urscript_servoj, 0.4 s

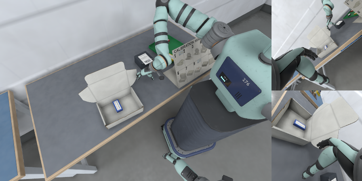R joints 103 76 -120 136 69 -86 139, 396 -284 166, -9 -11 -99, 93 -37 -4, 81, tips 13 -10 103, 18 89 104, 3 89 105. L joints 127 85 -142 119 -4 20 84, 437 218 262, 12 -23 -97, -46 85 -26, 68, tips 13 1 104, 17 -79 105, 3 -79 105. Torso joints 281. Base. Camera 562 214 842, -10 -53 -84, -96 26 -5
servoj([1.7918, 1.3209, -2.1020, 2.3777, 1.2041, -1.4978, 2.4331]) # right
rq_move(0) # right
set_thumb([0.013, -0.010, 0.103]) # right
set_index([0.018, 0.089, 0.104]) # right
set_middle([0.003, 0.089, 0.105]) # right
servoj([2.2103, 1.4912, -2.4751, 2.0817, -0.0633, 0.3492, 1.4686]) # left
rq_move(40) # left
set_thumb([0.013, 0.001, 0.104]) # left
set_index([0.017, -0.079, 0.105]) # left
set_middle([0.003, -0.079, 0.105]) # left
set_torso([0.281])
set_base([0.000, 0.000, 0.0000])

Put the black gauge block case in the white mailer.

servoj([1.7322, 1.5601, -2.1640, 2.4529, 1.3341, -1.6828, 2.6600]) # right
set_thumb([0.013, -0.010, 0.104]) # right
set_index([0.018, 0.089, 0.105]) # right
set_middle([0.003, 0.090, 0.105]) # right
servoj([2.2055, 1.4898, -2.4721, 2.0807, -0.0616, 0.3471, 1.4673]) # left
rq_move(39) # left
set_index([0.017, -0.080, 0.105]) # left
set_middle([0.003, -0.080, 0.105]) # left
set_base([0.000, 0.000, 0.0002])
